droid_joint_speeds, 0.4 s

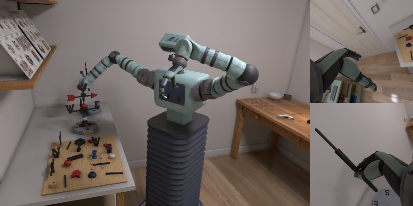R joints 35 114 -86 84 93 -114 -102, 72 -827 308, -22 -96 -16, -97 22 0, 6, tips 13 28 105, 19 46 106, 3 48 105. L joints 117 81 -68 116 131 -109 98, 421 200 502, 0 0 -100, -100 0 0, 81, tips 13 10 103, 18 -89 104, 3 -90 105. Torso joints 296. Base. Camera 1245 753 807, -75 -57 -34, -61 79 4

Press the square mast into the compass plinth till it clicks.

[-0.28, -0.56, -0.18, -0.49, -0.15, 0.47, 0.08, 1.00, 0.000, 0.000, 0.000, 0.000, 0.000, 0.000, 0.000, 0.000, 0.000, 0.00, 0.00, 0.00, 0.00, 0.00, 0.00, 0.00, 0.00, 0.000, 0.000, 0.000, 0.000, 0.000, 0.000, 0.000, 0.000, 0.000, 0.000, 0.000, 0.000, 0.000]
